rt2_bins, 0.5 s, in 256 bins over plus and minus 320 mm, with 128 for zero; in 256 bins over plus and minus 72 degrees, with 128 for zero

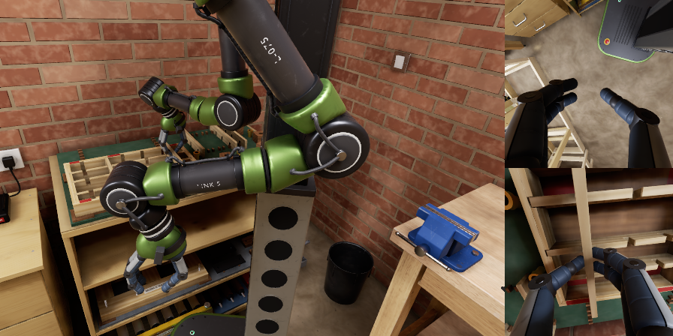R 263 -386 956, 7 5 -100, 82 57 9, 5, tips 0 -12 144, 12 10 146, -12 10 146. L 133 228 970, 20 3 -98, -97 -15 -21, 32, tips 0 25 145, 12 -24 146, -12 -24 146. Base. Camera -56 673 1513, 1 -87 -49, -100 -6 7

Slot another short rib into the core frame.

0 128 128 121 128 128 128 255 128 128 128 128 128 128 128 128 128 128 128 128 128 128 128 190 128 128 128 128 128 128 128 128 128 128 128 128
